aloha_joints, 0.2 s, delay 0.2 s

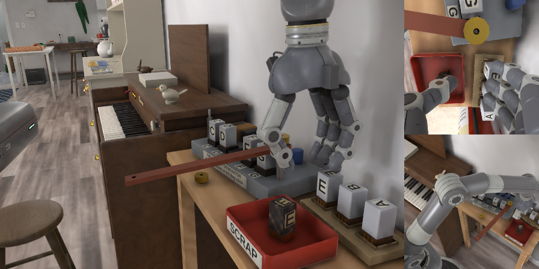R joints 9 36 -9 86 -9 65 -48, 666 -158 917, 6 1 -100, 98 17 6, 46, tips 0 -36 175, 30 41 184, 0 34 178, -30 33 180. Torso joints 691. Camera 436 -642 1130, 12 94 -32, 99 -14 -4
[0.151, 0.626, -0.162, 1.509, -0.161, 1.130, -0.835, 0.31, 0.000, -0.036, 0.175, 0.030, 0.041, 0.184, 0.000, 0.034, 0.178, -0.030, 0.033, 0.180, 0.691]

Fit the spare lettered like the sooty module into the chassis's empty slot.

[0.125, 0.729, -0.180, 1.355, -0.158, 1.194, -0.836, 0.30, 0.000, -0.036, 0.175, 0.030, 0.032, 0.179, 0.000, 0.034, 0.178, -0.030, 0.030, 0.178, 0.692]
